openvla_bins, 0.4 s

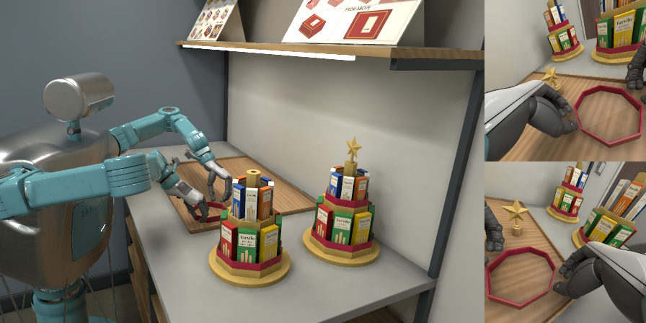R -142 175 1135, 15 81 57, 84 20 -50, 19, tips 15 30 125, 21 64 125, 4 64 125. L -87 133 1265, -10 99 -2, -98 -9 18, 18, tips 15 -30 125, 21 -63 125, 4 -63 125. Base. Camera 568, 3 -95 -32

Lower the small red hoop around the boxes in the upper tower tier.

130 134 134 128 128 128 49 128 128 128 128 128 128 128 128 128 126 136 126 128 128 128 48 128 128 128 128 128 128 128 128 128 128 128 128
